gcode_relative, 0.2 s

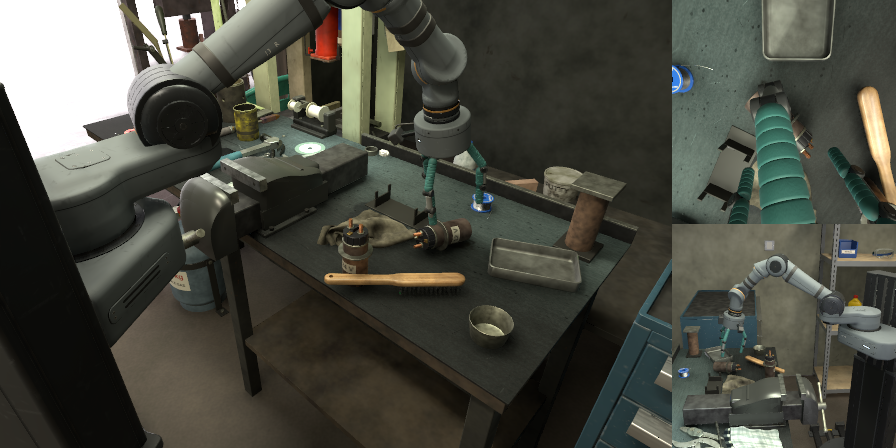R 535 -433 119, 15 -15 -98, -78 -63 -2, 112. Base. Camera -309 -434 599, 81 23 -54, 26 -96 -1

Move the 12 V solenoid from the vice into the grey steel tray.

G91 G1 X-1.6 Y1.7 Z-6.7 A-0.4 B0.9 C3.4 S111.8
